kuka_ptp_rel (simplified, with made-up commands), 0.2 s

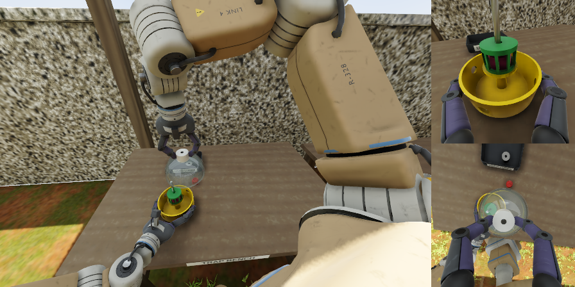R joints 143 15 -121 101 -72 34 -72, 416 -206 263, 17 -10 -98, -50 -87 0, 31, tips 0 -23 146, 0 25 146. L joints 81 -10 -147 83 37 -42 -172, 426 -152 37, 55 -78 -29, -82 -58 0, 126, tips 0 67 147, 0 -76 146. Torso joints 456. Base. Head -41 35. Camera 92 -59 542, 62 -54 -57, -66 -75 0

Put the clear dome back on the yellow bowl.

R: PTP_REL {A1 -5.03, A2 -5.54, A3 0.43, A4 -4.42, A5 1.79, A6 -2.40, A7 2.59}
R: GRIP(16.8)
L: GRIP(110.6)
